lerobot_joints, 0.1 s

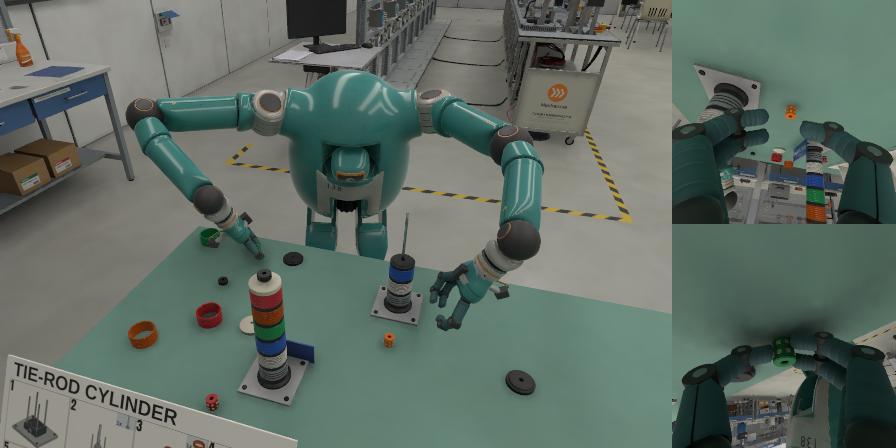R joints 78 94 -80 124 -65 60 6, 310 -258 9, -31 39 -87, -86 -50 9, 15, tips 0 -18 129, 12 14 131, -12 14 131. L joints 111 50 -98 48 -39 77 8, 637 169 95, -12 -49 -86, 99 -8 -9, 30, tips 0 24 129, 12 -23 131, -12 -23 131. Torso joints 408. Base. Camera 1316 -42 746, -84 0 -54, 0 100 1
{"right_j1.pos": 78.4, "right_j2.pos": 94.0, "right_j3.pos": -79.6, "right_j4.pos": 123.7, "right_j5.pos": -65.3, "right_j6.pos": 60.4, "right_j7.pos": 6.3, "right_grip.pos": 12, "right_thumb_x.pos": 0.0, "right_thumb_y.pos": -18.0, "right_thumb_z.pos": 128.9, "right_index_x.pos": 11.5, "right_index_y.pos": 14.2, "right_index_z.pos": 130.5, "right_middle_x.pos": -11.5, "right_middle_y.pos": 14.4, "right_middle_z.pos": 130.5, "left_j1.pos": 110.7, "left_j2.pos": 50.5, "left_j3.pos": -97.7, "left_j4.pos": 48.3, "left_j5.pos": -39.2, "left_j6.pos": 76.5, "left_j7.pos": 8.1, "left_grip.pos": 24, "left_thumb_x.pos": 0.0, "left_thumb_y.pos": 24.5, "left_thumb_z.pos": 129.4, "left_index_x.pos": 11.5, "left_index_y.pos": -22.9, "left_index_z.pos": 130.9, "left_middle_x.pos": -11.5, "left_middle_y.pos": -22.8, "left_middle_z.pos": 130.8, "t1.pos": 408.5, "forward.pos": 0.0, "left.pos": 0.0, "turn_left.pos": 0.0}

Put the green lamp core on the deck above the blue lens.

{"right_j1.pos": 80.7, "right_j2.pos": 96.2, "right_j3.pos": -77.4, "right_j4.pos": 125.9, "right_j5.pos": -63.0, "right_j6.pos": 61.9, "right_j7.pos": 10.6, "right_grip.pos": 0, "right_thumb_x.pos": 0.0, "right_thumb_y.pos": -13.2, "right_thumb_z.pos": 126.7, "right_index_x.pos": 11.5, "right_index_y.pos": 9.9, "right_index_z.pos": 128.6, "right_middle_x.pos": -11.5, "right_middle_y.pos": 10.5, "right_middle_z.pos": 128.6, "left_j1.pos": 110.7, "left_j2.pos": 50.5, "left_j3.pos": -97.6, "left_j4.pos": 48.2, "left_j5.pos": -39.2, "left_j6.pos": 76.5, "left_j7.pos": 8.1, "left_grip.pos": 24, "left_thumb_x.pos": 0.0, "left_thumb_y.pos": 24.5, "left_thumb_z.pos": 129.4, "left_index_x.pos": 11.5, "left_index_y.pos": -22.8, "left_index_z.pos": 131.0, "left_middle_x.pos": -11.5, "left_middle_y.pos": -23.3, "left_middle_z.pos": 130.7, "t1.pos": 408.5, "forward.pos": 0.0, "left.pos": 0.0, "turn_left.pos": 0.0}
